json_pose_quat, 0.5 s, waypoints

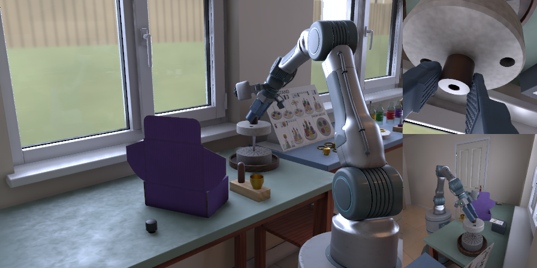R 729 -66 205, 55 25 -80, -41 91 0, 33. Base. Camera -608 656 516, 91 -34 -24, -36 -93 -3
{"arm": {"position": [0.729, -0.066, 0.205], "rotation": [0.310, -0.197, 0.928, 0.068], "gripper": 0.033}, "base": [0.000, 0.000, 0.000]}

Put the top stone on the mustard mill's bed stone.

{"arm": {"position": [0.728, -0.068, 0.196], "rotation": [0.308, -0.198, 0.928, 0.064], "gripper": 0.022}}
